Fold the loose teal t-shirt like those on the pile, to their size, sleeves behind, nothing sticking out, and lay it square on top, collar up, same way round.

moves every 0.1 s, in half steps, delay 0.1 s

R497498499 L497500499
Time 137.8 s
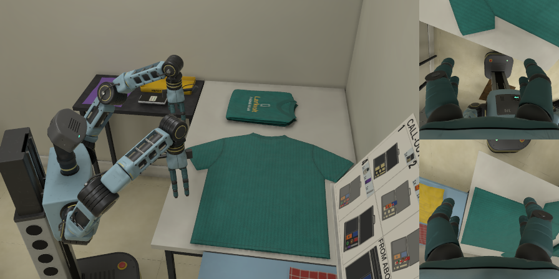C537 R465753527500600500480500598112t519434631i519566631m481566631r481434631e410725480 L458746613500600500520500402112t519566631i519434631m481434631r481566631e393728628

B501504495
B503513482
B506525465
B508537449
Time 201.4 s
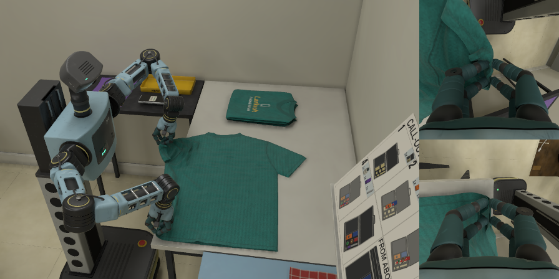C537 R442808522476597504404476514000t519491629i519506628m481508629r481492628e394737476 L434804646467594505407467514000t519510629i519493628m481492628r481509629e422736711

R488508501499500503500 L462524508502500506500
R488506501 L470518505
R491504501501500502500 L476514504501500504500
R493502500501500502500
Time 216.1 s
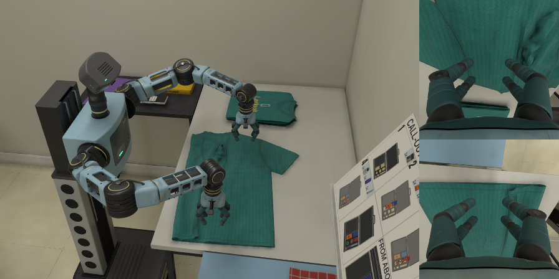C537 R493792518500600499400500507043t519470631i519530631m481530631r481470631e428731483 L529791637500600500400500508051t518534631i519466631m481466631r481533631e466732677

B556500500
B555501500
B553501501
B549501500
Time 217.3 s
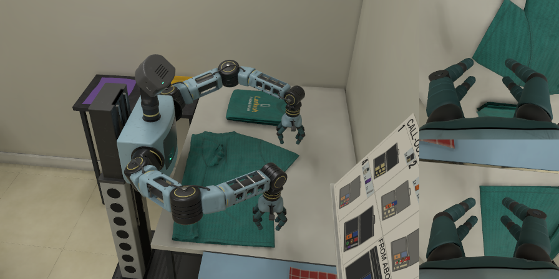C537 R542792511499600499400499507043t519470631i519530631m481530631r481470631e473731476 L577791631500600500400500507051t518534631i519466631m481466631r481533631e511731671

hold
hold
hold
hold
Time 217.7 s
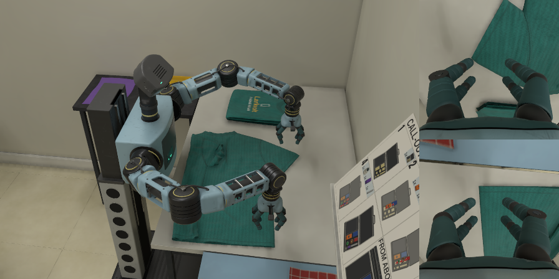C537 R542791511500600499400500507043t519470631i519530631m481530631r481470631e473731477 L577791631500600500400500507051t518534631i519466631m481466631r481533631e511732671

R496504501 L498504501
R498512501r500501500 L500512500t500499500i500501500m500501500r500498500
R498526501 L503526501t500495499i500507499m500507499r500493499
R498534501t500501500i500498500m500499500 L506534501t500499500i500501500m500500501r500499500
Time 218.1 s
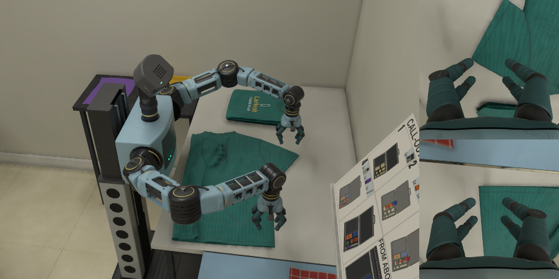C537 R541792511500600499400500507043t519470631i519530631m481530631r481470631e473731477 L577792631500600500400500507051t518534631i519466631m481467631r481533631e511732671

R497540502i500499500 L506540501t500495499i500507499m500507499r500493499
R497542502i500498500r500502500 L504542499t500499500i500501500m500501500r500499500
R497544502i500500499r500501500 L503544501i500499500m500500501r500501500
R498544501t500501500i500498500m500499500r500501500 L502544499t500500501i500500501m500500501r500500501
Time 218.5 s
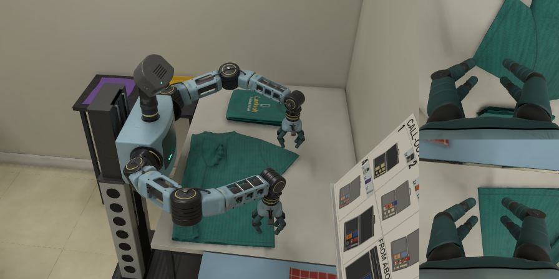C537 R541798511499600499400500507042t519471631i519529631m481529631r481471631e474733477 L578798631500600501400500507041t518529630i519472630m481471630r481528630e512735670

R498544501i500501500 L500544500i500499501m500500501r500501501
R497544499i500499500m500499500r500502500 L500544500
R498542501i500501500r500501500 L498544501t500499500i500501500m500501500r500499500
R497542499502500499500r500499500 L498542501m500502500
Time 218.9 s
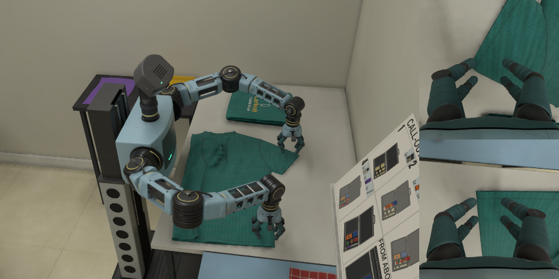C537 R542805511500600499400500507040t519472631i519528631m481529631r481472631e475736477 L578805630500600500400500507043t518529631i519470631m481471632r481529631e513738669

R498534501r500499500 L498536501t500499500m500501500
R497528499 L498528501
R498518501 L497518499
R498512501 L497512499
